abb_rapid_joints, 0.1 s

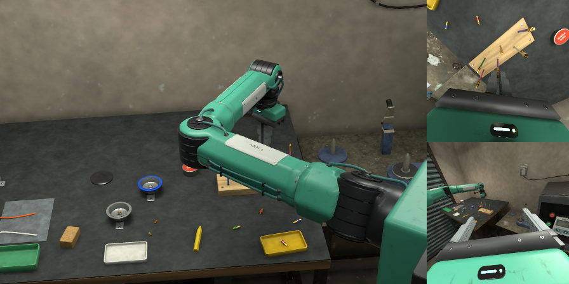R joints 28 22 -1 134 -92 73 -17, 467 -105 393, 29 96 -7, 96 -28 4, 110. L joints 62 85 -64 81 -92 87 165, 493 694 148, 0 0 -100, 20 98 0, 7. Torso joints 657. Camera -932 -113 1280, 68 47 -57, 54 -84 -4
T_ROB_R: MoveAbsJ [28.3,22.2,-0.9,133.9,-92.0,73.0,-16.9], vmax, fine, tool0;
T_ROB_R: g_MoveTo 110.0;
T_ROB_L: MoveAbsJ [61.6,84.6,-64.4,81.2,-92.2,86.7,164.6], vmax, fine, tool0;
T_ROB_L: g_MoveTo 7.0;
Set_torso [657.3];

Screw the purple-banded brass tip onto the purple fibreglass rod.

T_ROB_R: MoveAbsJ [28.3,22.2,-1.0,133.9,-92.1,73.0,-16.9], vmax, fine, tool0;
T_ROB_L: MoveAbsJ [61.5,84.6,-64.3,81.1,-92.2,86.7,162.5], vmax, fine, tool0;
T_ROB_L: g_MoveTo 0.1;
